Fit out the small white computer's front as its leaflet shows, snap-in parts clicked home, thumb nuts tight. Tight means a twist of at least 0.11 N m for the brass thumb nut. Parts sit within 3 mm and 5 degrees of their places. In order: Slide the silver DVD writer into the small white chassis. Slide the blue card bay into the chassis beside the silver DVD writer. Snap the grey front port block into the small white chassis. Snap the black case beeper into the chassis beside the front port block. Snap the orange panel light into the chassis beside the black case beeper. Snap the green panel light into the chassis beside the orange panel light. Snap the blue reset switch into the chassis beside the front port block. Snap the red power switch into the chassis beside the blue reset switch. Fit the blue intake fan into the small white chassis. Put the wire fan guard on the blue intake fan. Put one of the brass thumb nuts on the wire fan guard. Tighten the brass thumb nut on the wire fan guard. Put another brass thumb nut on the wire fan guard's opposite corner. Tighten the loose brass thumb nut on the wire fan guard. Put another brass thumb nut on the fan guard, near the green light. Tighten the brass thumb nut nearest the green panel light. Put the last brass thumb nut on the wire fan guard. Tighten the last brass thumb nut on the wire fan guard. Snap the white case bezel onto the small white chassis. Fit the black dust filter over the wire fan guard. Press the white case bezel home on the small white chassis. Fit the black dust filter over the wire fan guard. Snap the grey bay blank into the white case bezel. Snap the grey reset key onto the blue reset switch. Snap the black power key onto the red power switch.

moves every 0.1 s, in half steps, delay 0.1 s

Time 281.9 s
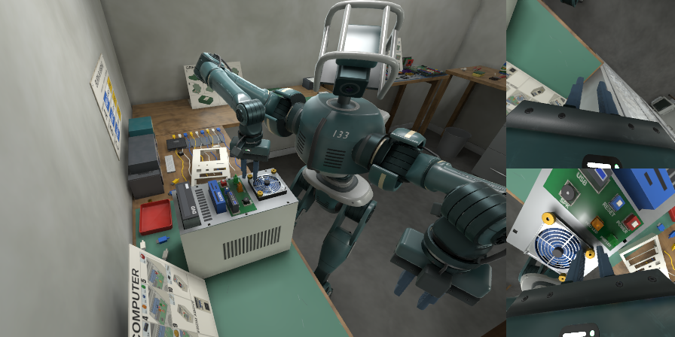C537 R497622399500600500401500510023e462559464 L569610301500600500578500437027e637582321

R499500501500392500500e487524496
R500500500500392500500
R501500499500392500500
R500500500500392500500e490524493
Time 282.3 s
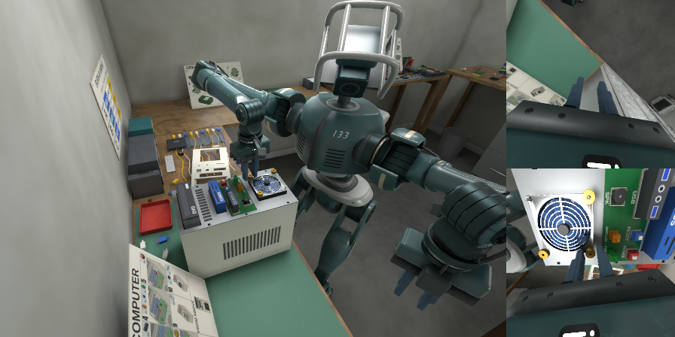C537 R497622399501600500422500438023e459565463 L569610301500600500578500437027e637582321

R500500500500392500500
R500500500500392500500
R500502500500392500500e491522495
R500500500500392500500
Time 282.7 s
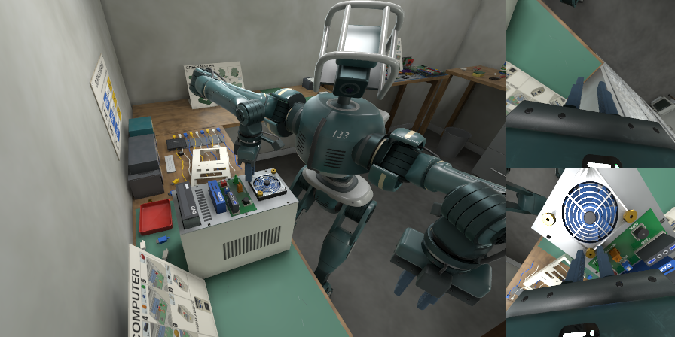C537 R497622399500600500488500401023e457570462 L569610301500600500578500437027e637582321

R500500500500392500500
R501500499500392500500e493522493
R500500500500392500500
R500500500499392501500
